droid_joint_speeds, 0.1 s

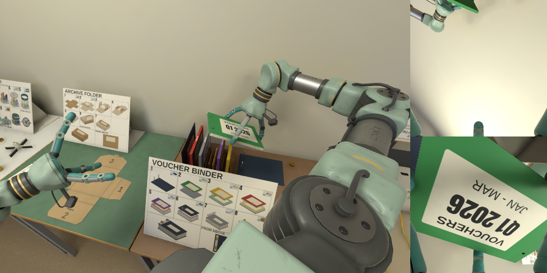R joints 94 99 -95 94 -100 94 102, 341 -569 276, 21 30 -93, 70 62 36, 142, tips 0 -86 143, 80 46 140, -80 45 141. L joints 73 19 -87 76 -18 44 38, 541 -148 363, -8 -100 -1, 50 -3 -86, 142, tips 0 109 127, 95 -55 129, -95 -55 129. Torso joints 480. Base. Head -49 40. Camera 82 -68 724, 50 -57 -65, -75 -66 0

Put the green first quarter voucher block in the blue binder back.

[-0.30, 0.00, -0.35, -0.33, -0.01, -0.52, 0.14, 0.00, 0.000, 0.000, 0.000, 0.000, 0.000, 0.000, 0.000, 0.000, 0.000, 0.01, 0.00, 0.00, 0.00, 0.00, 0.00, 0.00, 0.00, 0.000, 0.000, 0.000, 0.000, 0.000, 0.000, 0.000, 0.000, 0.000, 0.000, 0.000, 0.000, 0.00, 0.00, 0.00]
